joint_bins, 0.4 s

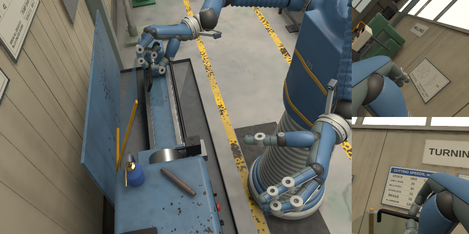R joints 95 18 103 88 21 51 -90, 889 136 675, 62 50 -61, 70 -1 71, 0, tips 29 57 176, 33 88 178, 11 69 105, -18 66 93. L joints 159 -11 -44 137 -12 55 108, 628 608 679, 98 -9 -18, -10 -99 -9, 154, tips 26 17 196, 37 -167 199, 7 -168 200, -22 -169 194. Torso joints 560. Camera 817 930 1316, 0 -64 -76, -98 14 -11

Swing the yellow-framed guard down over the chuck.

103 140 124 180 74 158 152 0 128 128 128 128 128 128 128 130 126 128 130 126 128 128 128 128 128 127 128 255 128 128 128 128 128 128 128 128 128 128 128 128 127
